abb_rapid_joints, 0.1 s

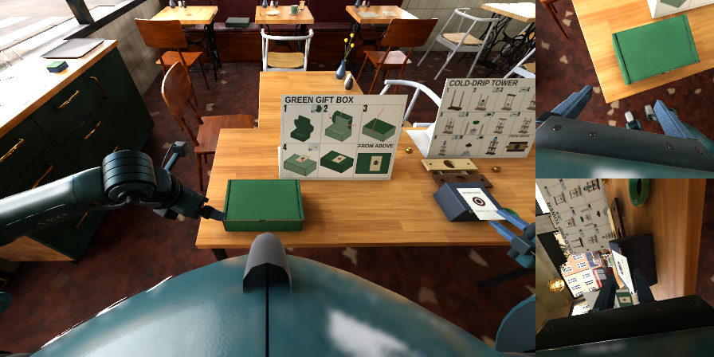R joints -11 40 35 57 -64 46 0, 400 -661 87, 94 0 -34, -34 -1 -94, 30. L joints 46 56 -62 135 -129 82 41, 379 160 195, 35 -19 -92, -49 -87 -1, 108. Torso joints 475. Base. Head 0 50. Camera 106 0 618, 64 0 -77, 0 -100 0
T_ROB_R: MoveAbsJ [-11.5,40.3,35.3,57.3,-64.0,46.0,-0.4], vmax, fine, tool0;
T_ROB_R: g_MoveTo 30.4;
T_ROB_L: MoveAbsJ [45.9,55.9,-61.6,134.8,-129.2,81.5,41.1], vmax, fine, tool0;
T_ROB_L: g_MoveTo 107.7;
Set_torso [474.7];
Set_base [0.0,0.0,0.0];
Set_head [-0.1,50.0];

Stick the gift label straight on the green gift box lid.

T_ROB_R: g_MoveTo 0.4;
Set_base [0.0,-0.1,0.0];
